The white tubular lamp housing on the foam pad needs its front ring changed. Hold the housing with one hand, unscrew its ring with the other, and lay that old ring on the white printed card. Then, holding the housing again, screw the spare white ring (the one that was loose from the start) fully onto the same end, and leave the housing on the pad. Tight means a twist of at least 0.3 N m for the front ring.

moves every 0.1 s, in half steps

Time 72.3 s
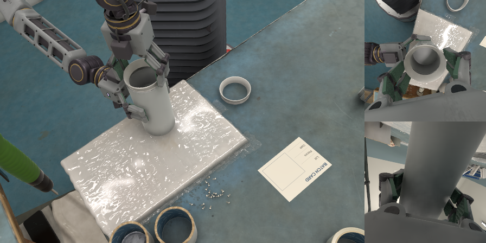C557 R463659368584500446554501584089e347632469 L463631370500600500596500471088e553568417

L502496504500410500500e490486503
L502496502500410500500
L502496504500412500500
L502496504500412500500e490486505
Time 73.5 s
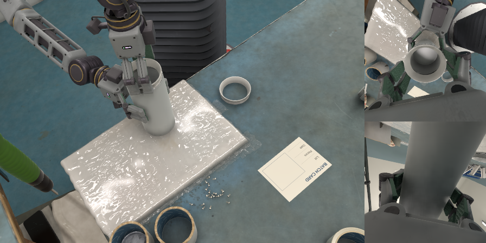C557 R463659368584500446554500584089e347632469 L463631370500600500498500600088e549558421

hold
hold
L502496502500500500511
hold
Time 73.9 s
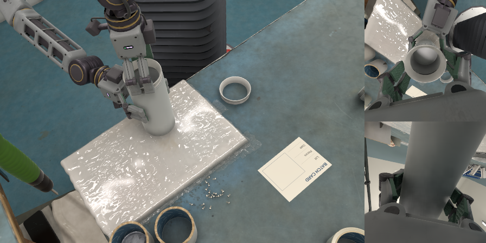C557 R463659368584500445555500584089e347632469 L463631370500600500493500600092e549557421

hold
hold
L502496502500504500500
L502498502500534500500
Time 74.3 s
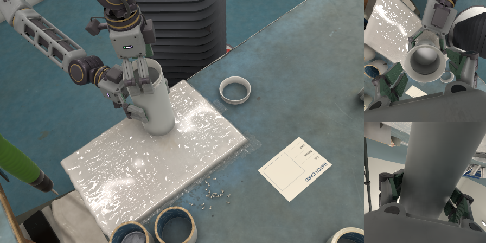C557 R463659368584500445555500584089e347632469 L463631370500600500496500600099e549557421

L502498504500566500500e512544479
L504498502500584500500
L504498500500588500500
L502498502500588500500
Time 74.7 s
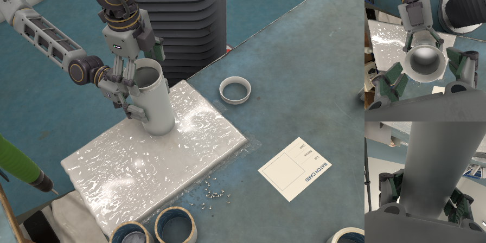C557 R463659368584500445555500584089e347632469 L463631370500600500553500585099e552564418

L502498504500588500500
L502498504500588500500
L502498502500590502500e499518492
L502498502500588500500
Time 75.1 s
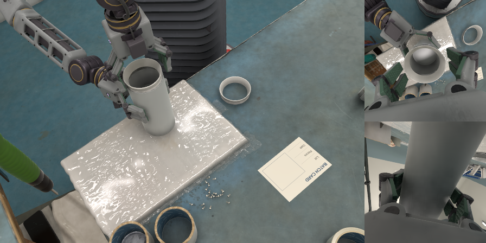C557 R463659368584500445555500584089e347632469 L463631370500600500593500536099e553569417

L502496502500586500500
L500496502500584500500e496518494
L502498502500584500500
L502496502500584500500e496512496
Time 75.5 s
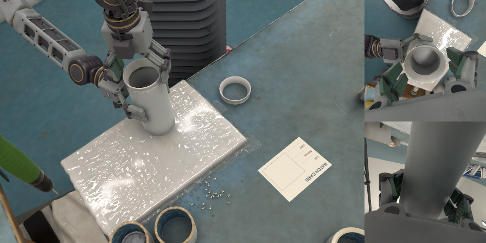C557 R463659368584500445555500584089e347632469 L463631370500600500597500476099e553572416

L502498502500584500500
L502498502500584502500
L502498502500584502500e498512496
L502498502500584500500
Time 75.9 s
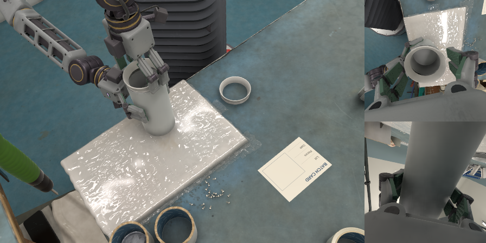C557 R463659368584500445555500584089e347632469 L463631370500600500566500425099e554574415

L500496504500586500500
L502498504500586500500
L502496502500584500500e494512496
L502498502500584500500
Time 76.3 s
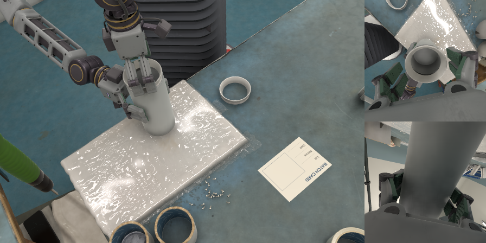C557 R463659368584500445555500584089e347632469 L463631370500600500510500400099e554577414

L502498502500584500500e496508498
L502498502500584502500
L502494502500584502500
L502496502500584500500e496512498
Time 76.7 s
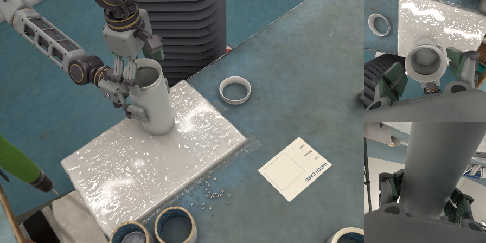C557 R463659368584500445555500584089e347632469 L463631370500600500451500413099e554579414

L502498502500584500500
L500498502500584500500
L502498502500584502500e498506498
L502498502500584502500
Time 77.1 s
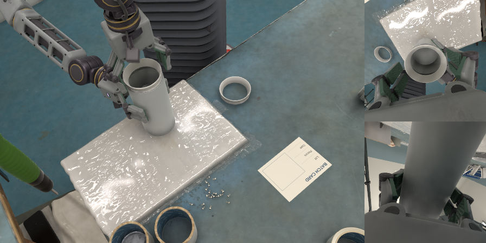C557 R463659368584500445555500584089e347632469 L463631370500600500410500456099e554580413

L502496502498584500500
L502498504500586500500
L500496504500586500500e496510498
L502498502500584502500
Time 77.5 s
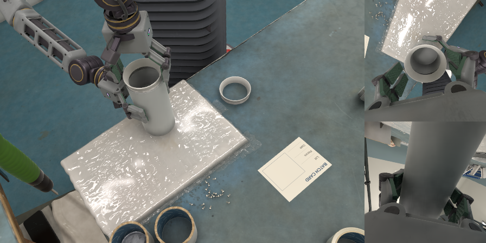C557 R463659368584500445555500584089e347632469 L463631370500600500401500517099e554582413

L502496502500584502500
L502498502500584500500e494510498
L502498502500584500500
L502496502500580500500e492506497
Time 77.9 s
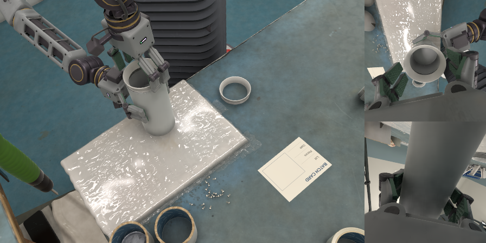C557 R463659368584500445555500584089e347632469 L463631370500600500428500570099e554584413

L502496502500554500500
hold
hold
L502498502500500500480
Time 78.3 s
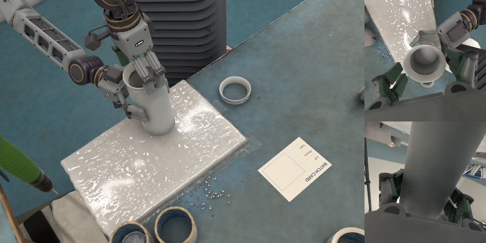C557 R463659368584500445555500584089e347632469 L463631370500600500441500581099e554584412

hold
hold
hold
L502498502500496502500
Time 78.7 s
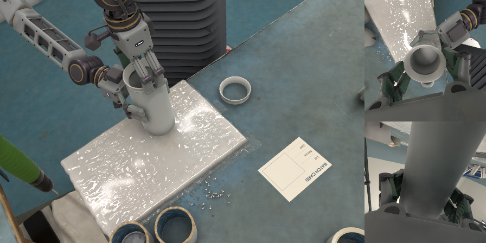C557 R463659368584500446554500584089e347632469 L463631370500600500441500581088e554584412

L502498502500468502500e498486502
L502498502500436500500
L500496502500420500500e494486502
L502496502500416500500
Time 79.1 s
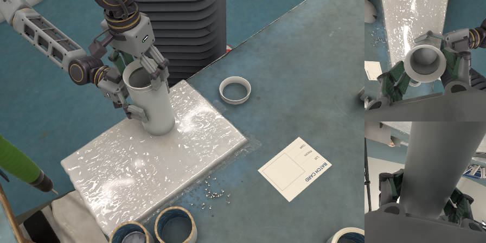C557 R463659368584500446554500584089e347632469 L463631370500600500412500548088e554581413

L502498502500416500500
L502498502500416500500e496492502
L502496502500414500500
L502496502500414498500
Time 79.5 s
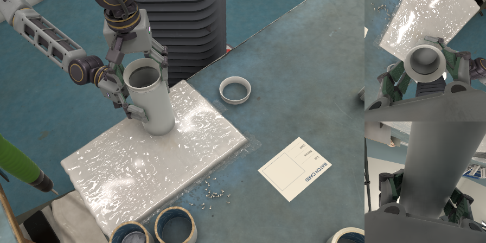C557 R463659368584500446554500584089e347632469 L463631370500600500401500488088e554579413

L502496502500416498500
L502496502500416500500e494490502
L504498502500416500500
L504496502500414500500
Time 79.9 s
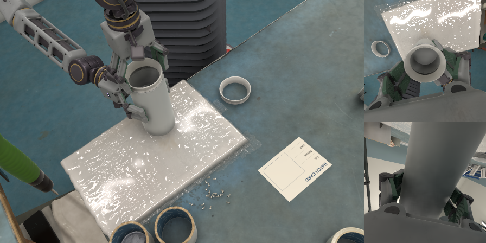C557 R463659368584500446554500584089e347632469 L463631370500600500420500440088e554578414

L504496502500414498500e494492502
L502496502500416498500
L502496502500416498500
L502496502500416498500e490490501
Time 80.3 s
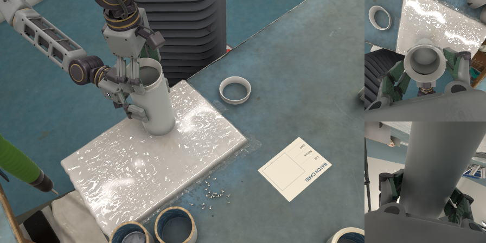C557 R463659368584500446554500584089e347632469 L463631370500600500470500405088e554576414

L504496502500414500500
L504496504500414500500e494490502
L504498504502416500500
L502496502502416500500e492488503
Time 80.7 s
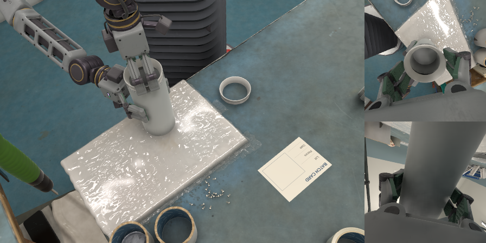C557 R463659368584500446554501584089e347632469 L463631370500600500537500407088e554573415

L502496502502416500500
L502496504500414500500
L502496504500414500500e492490501
L504496504502412500500
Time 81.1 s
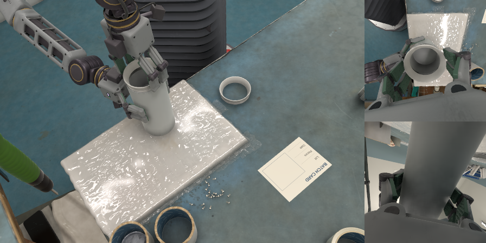C557 R463659368584500446554501584089e347632469 L463631370500600500580500439088e553570416

L504496504502412500500
L502496504500412500500e492488503
L502496502500412500500
L502496504500410500500e490484505
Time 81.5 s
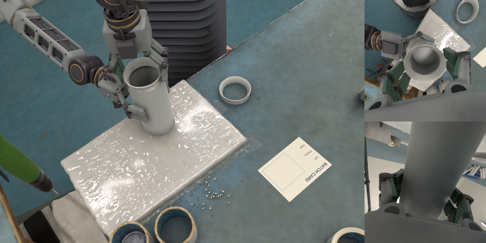C557 R463659368584500446554501584089e347632469 L463631370500600500600500507088e553567417

L502496504500410500500
L502496504500412500500
L502496502500412500500e490486503
L502496502500412500500
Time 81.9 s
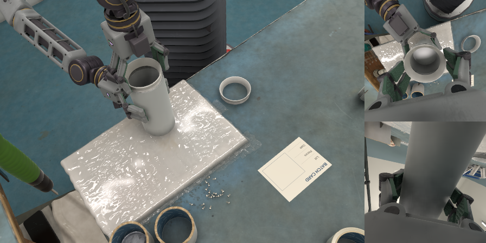C557 R463659368584500446554501584089e347632469 L463631370500600500576500565088e552564418

L502496504500410500500
L502496504500410500500e487484507
L502496502500412500500
L502496502500412500500
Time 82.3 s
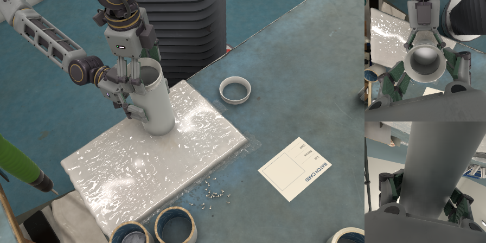C557 R463659368584500446554500584089e347632469 L463631370500600500522500598088e550560420

L502496502500422500500e486486505
L502496502500454500500
hold
L502496502500498500500
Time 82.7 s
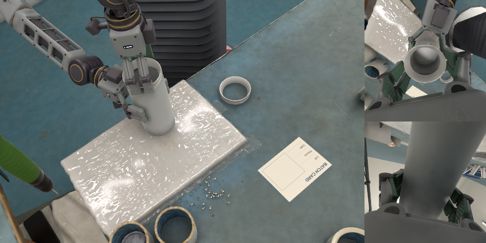C557 R463659368584500446554500584089e347632469 L463631370500600500494500600088e549558421

hold
L502496502500500500511
hold
hold
hold
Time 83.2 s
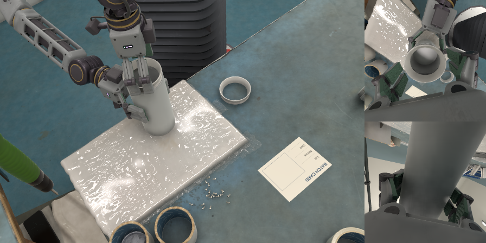C557 R463659368584500445555500584089e347632469 L463630370500600500494500600099e549558421

L502498502500510500500
L502498502500542500500e505528486
L502498504500572500500e514552477
L504498502500586500500
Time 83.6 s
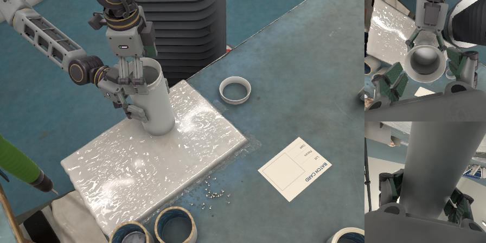C557 R463659368584500445555500584089e347632469 L463630370500600500521500598099e551562419

L502498502500588500500
L502496502500588502500
L502498504500590500500e501520492
L502498502500590500500
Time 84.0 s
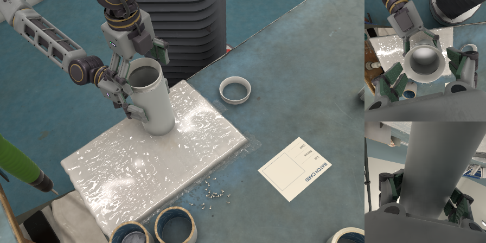C557 R463659368584500445555500584089e347632469 L463630370500600500575500566099e553568417

L500498502500588500500
L502498502500586500500e498516494
L502496502500586502500
L502496502500584502500
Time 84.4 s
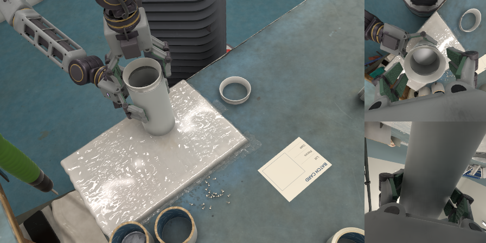C557 R463659368584500445555500584089e347632469 L463630370500600500600500509099e553571416

L502498502500584500500e496514496
L502498502500584500500
L500496502500584500500
L502498502500584500500e496514496
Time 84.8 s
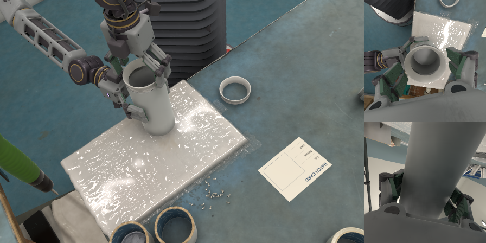C557 R463659368584500445555500584089e347632469 L463630370500600501587500450099e553574415

L502498502500584500500
L502496502500584502500
L502496502500584502500e498512496
L502498502500584502500
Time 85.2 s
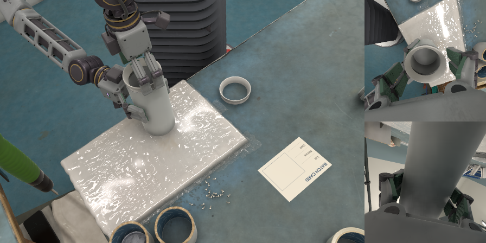C557 R463659368584500445555500584089e347632469 L463630370500600501549500413099e554576414

L502498504498584500500
L502498504498584500500e496512496
L502496502500584500500
L502496502500584500500
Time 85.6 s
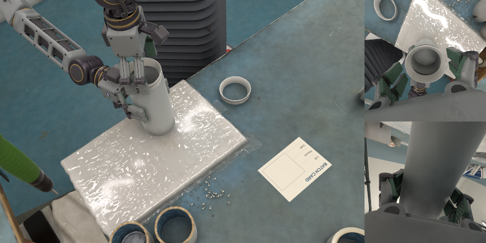C557 R463659368584500445555500584089e347632469 L463630370500600500483500401099e554578414

L502498502500586500500e494510498
L502498502500586500500
L500496502500584502500
L500498502500584502500e494510496
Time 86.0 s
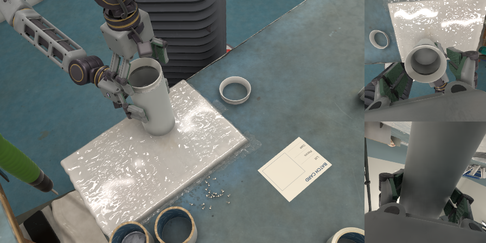C557 R463659368584500445555500584089e347632469 L463630370500600500429500429099e554580413

L502498502500584500500
L502496504500584500500
L502498504500584500500e496510498
L502498502500584500500
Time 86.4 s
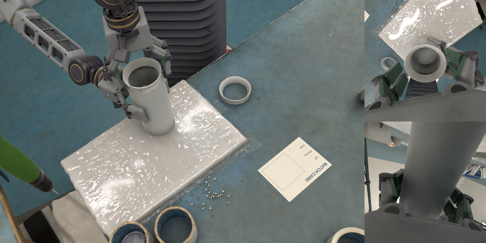C557 R463659368584500445555500584089e347632469 L463631370500600500402500483099e554582413

L502496502500584500500
L502496502500584502500e498510498
L502496502500584502500
L502498502500584500500
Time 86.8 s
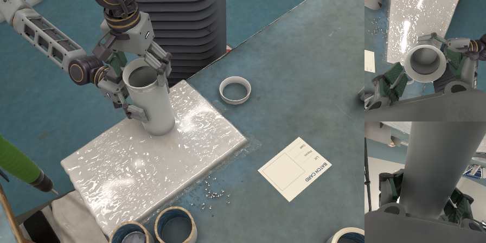C557 R463659368584500445555500584089e347632469 L463630370500600500409500542099e554583413

L502498502500584500500e494508498
L502498502500574500500
L502496502500544502500
L502498504500516500500
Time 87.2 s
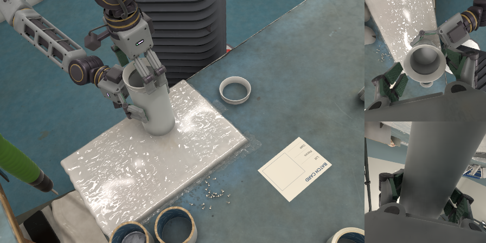C557 R463659368584500445555500584089e347632469 L463631370500600500440500580099e554584412

L502496502
L500496502500500500480
hold
hold
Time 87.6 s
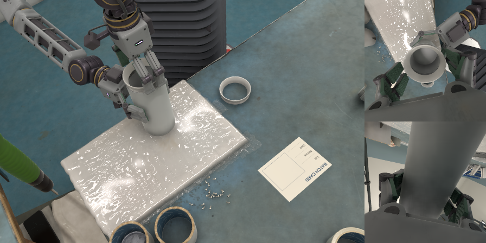C557 R463659368584500445555500584089e347632469 L463630370500600500441500581091e554584412

hold
hold
hold
L502498502500490500500e498492502
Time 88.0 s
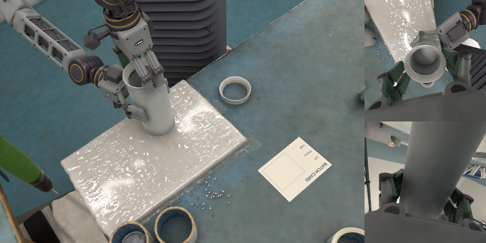C557 R463659368584500445555500584089e347632469 L463630370500600500441500581089e554584412

L502498502500458500500e500484504
L502498502500430500500
L502498502500418500500
L502498502500416500500e498492502
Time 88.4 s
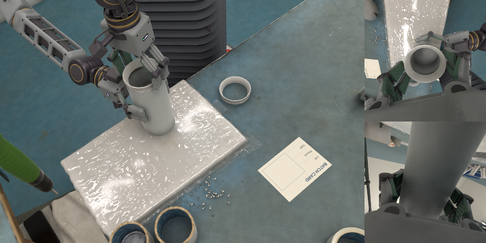C557 R463659368584500446554500584089e347632469 L463630370500600500414500550089e554582413

L502498502500414500500
L502498502500414498500
L502498502500416498500e494494502
L502498502500416498500
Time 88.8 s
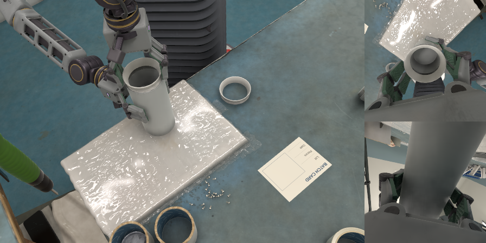C557 R463659368584500446554500584089e347632469 L463630370500600500401500484089e554580413

L504498502500416498500
L504498502500414498500e496492502
L504498502500414498500
L502498502500416498500
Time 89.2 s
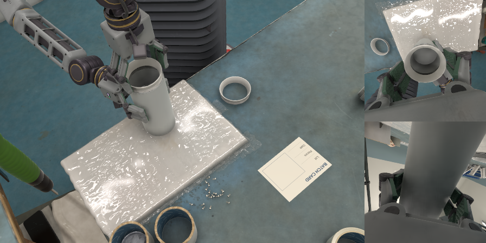C557 R463659368584500446554500584089e347632469 L463630370500600500429500430089e554578414

L502498502500416498500e492490501
L502498502500414498500
L502498502500414498500
L504498502500416498500e492492501
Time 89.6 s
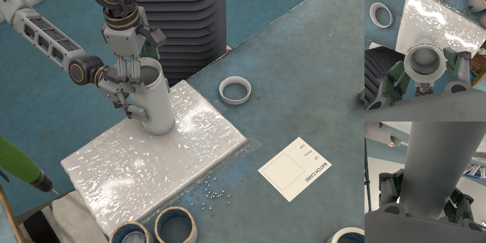C557 R463659368584500446554500584089e347632469 L463630370500600499482499402089e554576414

L504498502502416500500
L502498504502416500500e492490501
L502498504502416500500
L502498504502416500500
